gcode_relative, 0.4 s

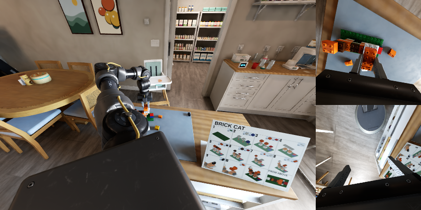R 364 -129 370, 0 0 -100, 0 100 0, 110. L 251 731 136, 0 -1 -100, 94 -33 0, 31. Base. Head 67 39. Camera 83 79 690, 30 72 -63, 92 -39 0

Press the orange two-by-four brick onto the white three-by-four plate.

T2 G91 G1 X-1.6 Y3.8 Z-10.3 A0.0 B0.2 C-0.1 S0.0
